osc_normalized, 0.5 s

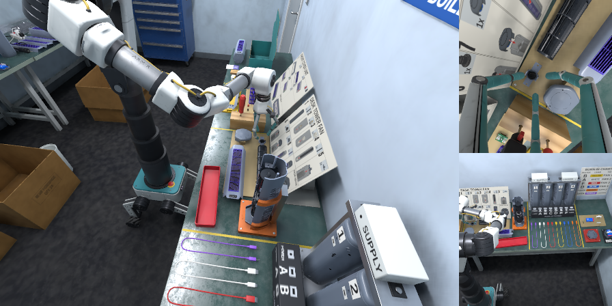R 593 45 70, 11 1 -99, -99 0 -11, 52, tips 0 -34 198, 27 16 198, -28 16 198. Base. Camera 500 -735 754, -5 67 -74, 99 12 4

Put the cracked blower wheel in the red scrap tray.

[-0.175, -0.448, 0.220, -0.310, -0.287, 0.282, 0.31, 0.000, -0.073, 0.018, 0.101, 0.058, 0.023, -0.098, 0.053, 0.023, 0.000, 0.000, 0.000]
